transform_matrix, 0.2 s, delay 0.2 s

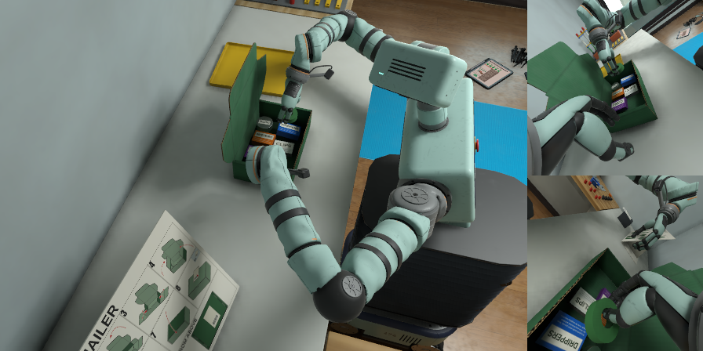R 494 -45 913, 15 -3 -99, 14 99 -1, 6, tips 12 29 104, 17 48 105, 3 48 105. L 477 187 942, -8 -3 -100, -41 91 0, 40, tips 13 -13 104, 17 -66 105, 3 -66 105. Base. Camera 326 817 1812, 16 -58 -80, -96 -27 1
right matrix: -0.979 0.138 0.150 0.494 0.135 0.990 -0.029 -0.045 -0.153 -0.008 -0.988 0.913; gripper: 0.006; thumb: 0.012 0.029 0.104; index: 0.017 0.048 0.105; middle: 0.003 0.048 0.105
left matrix: -0.906 -0.415 -0.080 0.477 -0.414 0.910 -0.034 0.187 0.086 0.002 -0.996 0.942; gripper: 0.040; thumb: 0.013 -0.013 0.104; index: 0.017 -0.066 0.105; middle: 0.003 -0.066 0.105
base: 0.000 0.000 0.000

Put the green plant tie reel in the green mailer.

right matrix: -0.987 0.041 0.157 0.485 0.039 0.999 -0.011 0.050 -0.158 -0.005 -0.987 0.906; gripper: 0.000; thumb: 0.013 0.047 0.097; index: 0.017 0.037 0.100; middle: 0.003 0.041 0.102
left matrix: -0.906 -0.415 -0.080 0.477 -0.413 0.910 -0.035 0.187 0.087 0.001 -0.996 0.942; thumb: 0.012 -0.013 0.104; middle: 0.003 -0.065 0.105
